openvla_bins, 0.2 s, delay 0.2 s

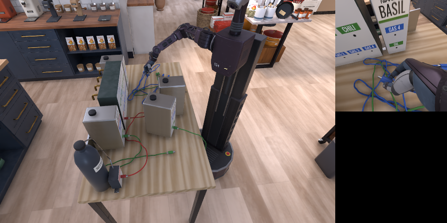R -155 -296 1457, 10 99 -3, -83 10 54, 2, tips 17 30 104, 13 51 105, 6 38 52, -8 36 47, -18 35 43. Base. Camera 1830, 0 -70 -71

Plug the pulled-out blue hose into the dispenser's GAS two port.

115 155 106 129 163 124 0 128 123 130 127 133 130 128 128 128 128 128 128 128 128 128 128 128 128
